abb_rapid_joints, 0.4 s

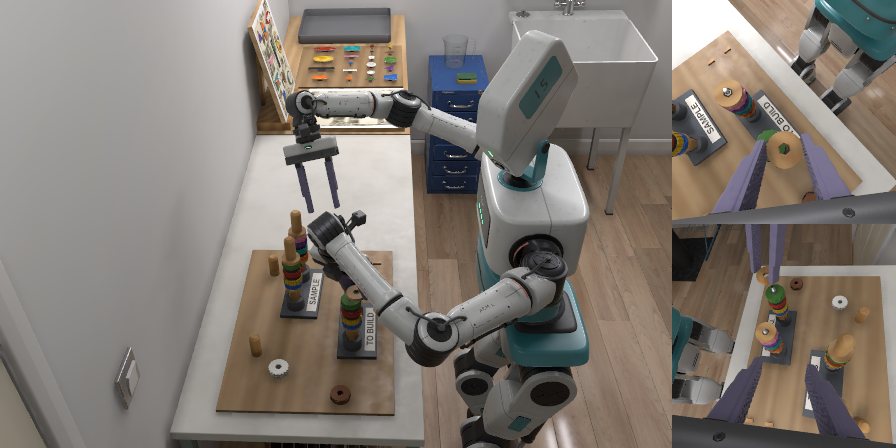R joints 109 17 -90 48 -49 100 -48, 535 -52 306, -21 48 -85, 97 1 -23, 56. L joints 93 42 -69 87 -66 106 -69, 446 171 232, -21 -31 -93, -85 53 1, 46. Torso joints 365. Base. Camera 386 1319 1335, 7 -78 -62, -100 -6 -4
T_ROB_R: MoveAbsJ [109.1,16.9,-89.6,47.7,-48.7,99.7,-47.8], vmax, fine, tool0;
T_ROB_R: g_MoveTo 56.3;
T_ROB_L: MoveAbsJ [92.7,42.2,-69.4,87.3,-66.5,106.5,-68.7], vmax, fine, tool0;
T_ROB_L: g_MoveTo 45.6;
Set_torso [364.6];
Set_base [0.0,0.0,0.0];

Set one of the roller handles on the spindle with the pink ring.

T_ROB_R: MoveAbsJ [106.8,20.6,-91.9,36.9,-49.7,99.0,-59.6], vmax, fine, tool0;
T_ROB_R: g_MoveTo 53.3;
T_ROB_L: MoveAbsJ [95.5,37.9,-73.4,82.8,-66.1,105.0,-71.8], vmax, fine, tool0;
T_ROB_L: g_MoveTo 35.6;
